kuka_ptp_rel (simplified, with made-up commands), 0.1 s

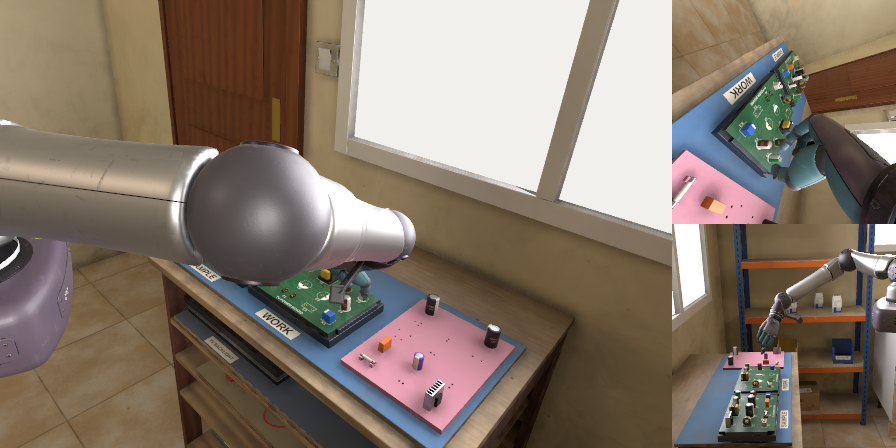R joints 45 86 62 85 -30 37 -120, 600 77 918, 45 18 -87, -34 94 1, 13, tips 16 27 124, 15 67 126, 6 43 74, -10 41 67, -21 39 59. Torso joints 826. Camera 215 -527 1407, 43 78 -45, 89 -46 6

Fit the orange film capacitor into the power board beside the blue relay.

PTP_REL {A1 0.50, A2 1.16, A3 -0.06, A4 -2.48, A5 -0.06, A6 1.95, A7 -1.95}
GRIP(12.9)
